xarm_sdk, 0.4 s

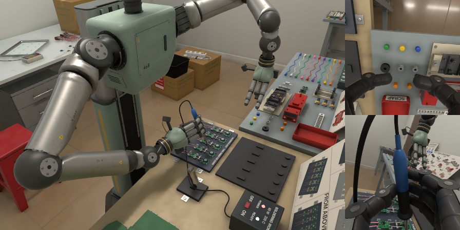R 325 -14 130, 26 96 11, 86 -28 42, 11, tips 0 -14 144, 23 14 147, 0 14 147, -23 14 147. L 465 286 136, 1 0 -100, 3 100 0, 27, tips 0 23 129, 23 -101 131, 0 -22 131, -23 -101 131. Base. Camera 698 -694 711, -48 67 -57, 83 56 -4
right.set_servo_cartesian([324.8, -14.1, 129.7, 75.1, -64.4, 178.2])
right.set_gripper_position(72)
right.move_thumb(0.0, -14.5, 143.7)
right.move_index(23.0, 13.7, 146.9)
right.move_middle(0.0, 13.8, 147.0)
right.move_ring(-23.0, 14.0, 146.9)
left.set_servo_cartesian([464.8, 285.8, 135.5, -179.8, 0.4, 178.5])
left.set_gripper_position(184)
left.move_thumb(0.0, 23.5, 129.0)
left.move_index(23.0, -100.7, 131.0)
left.move_middle(0.0, -21.6, 130.6)
left.move_ring(-23.0, -100.7, 130.9)
base.move(0.0, 0.0, 0.0)

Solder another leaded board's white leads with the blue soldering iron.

right.set_servo_cartesian([326.1, -14.5, 123.1, 75.0, -64.4, 178.3])
right.set_gripper_position(1)
right.move_thumb(0.0, 11.8, 128.9)
right.move_index(23.0, -3.5, 138.8)
right.move_middle(0.0, -3.3, 138.9)
right.move_ring(-23.0, -4.3, 139.0)
left.set_servo_cartesian([464.8, 285.6, 135.6, -179.8, 0.4, 178.6])
left.move_thumb(0.0, 23.4, 129.1)
left.move_index(23.0, -102.7, 129.4)
left.move_middle(0.0, -22.5, 130.2)
left.move_ring(-23.0, -103.6, 128.0)
base.move(0.1, 0.0, 0.0)
